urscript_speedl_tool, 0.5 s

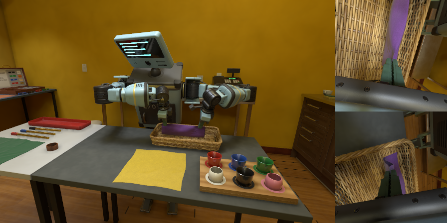R -11 343 948, 7 91 40, 17 -41 90, 2. L 193 343 912, -13 89 43, 17 -40 90, 2. Base. Camera 435, 0 27 96, 100 -1 0

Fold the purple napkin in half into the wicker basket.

speedl(in_tool([0.001, -0.142, 0.057, 0.19, 0.00, -0.01]), a=5) # right
rq_move(255) # right
speedl(in_tool([-0.010, -0.143, 0.053, 0.17, 0.00, 0.04]), a=5) # left
rq_move(242) # left
set_base([0.000, 0.000, 0.000])
